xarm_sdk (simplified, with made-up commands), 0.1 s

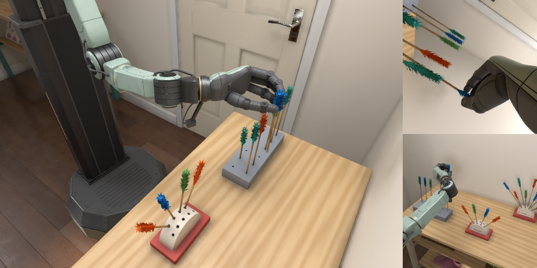R 780 129 1091, 97 20 -11, -19 97 12, 12, tips 20 39 150, 27 70 151, 5 71 150, -16 68 146. Base. Camera 1019 -400 1492, -50 54 -68, 73 68 1
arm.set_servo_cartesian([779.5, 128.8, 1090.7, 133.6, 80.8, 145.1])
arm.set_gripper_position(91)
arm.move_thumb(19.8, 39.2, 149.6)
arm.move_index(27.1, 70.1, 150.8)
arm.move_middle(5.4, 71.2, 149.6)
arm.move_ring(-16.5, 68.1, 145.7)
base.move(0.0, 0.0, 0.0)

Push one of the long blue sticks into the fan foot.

arm.set_servo_cartesian([789.9, 78.4, 1095.5, 126.3, 77.4, 134.4])
arm.set_gripper_position(0)
arm.move_thumb(19.6, 44.0, 148.6)
arm.move_index(27.0, 67.3, 149.9)
arm.move_middle(5.7, 71.2, 150.2)
arm.move_ring(-16.4, 66.9, 145.2)
base.move(0.1, 0.0, 0.0)
